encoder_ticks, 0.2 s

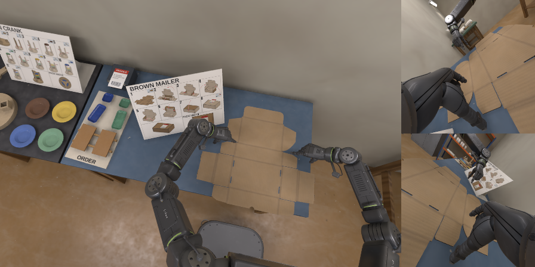R joints 44 37 -48 68 98 -64 -71, 561 -179 74, 3 17 -98, 21 96 17, 60, tips 13 -11 103, 13 87 104, 5 37 63, -8 34 56, -18 33 50. L joints 44 37 -47 68 97 -65 -71, 561 181 73, 3 -17 -99, -20 97 -17, 60, tips 13 11 103, 13 -88 104, 5 -37 63, -9 -34 56, -18 -33 50. Torso joints 784. Base. Camera 191 230 1098, 35 7 -93, 21 -98 1
2549,2468,1504,2823,3161,1315,1242,60,13,-11,103,13,87,104,5,37,63,-8,34,56,-18,33,50,2550,2466,1508,2819,3156,1307,1236,60,13,11,103,13,-88,104,5,-37,63,-9,-34,56,-18,-33,50,784,0,0,2048

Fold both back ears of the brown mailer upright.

2541,2460,1504,2807,3160,1321,1225,49,13,-2,103,13,77,100,5,37,63,-8,34,56,-18,33,50,2542,2457,1508,2802,3156,1313,1219,49,13,2,103,13,-78,100,5,-36,63,-9,-34,56,-18,-33,50,784,0,0,2048
